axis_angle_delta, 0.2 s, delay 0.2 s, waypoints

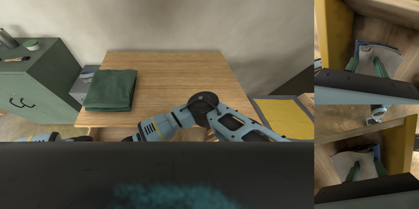R 212 101 714, -10 0 -100, -100 -2 10, 42. L 211 290 711, -11 -1 -99, 99 1 -11, 43. Base. Head 0 57. Camera 155 0 1354, 54 0 -84, 0 -100 0

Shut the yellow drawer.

right position: 0.0 0.0 0.3; rotation: -0.04 -0.90 0.44 0.2; gripper: 4.5
left position: 0.0 0.0 0.3; rotation: -0.02 0.93 -0.37 0.3; gripper: 4.5
base: 0.0 0.0 0.0
head: -0.1 -0.2
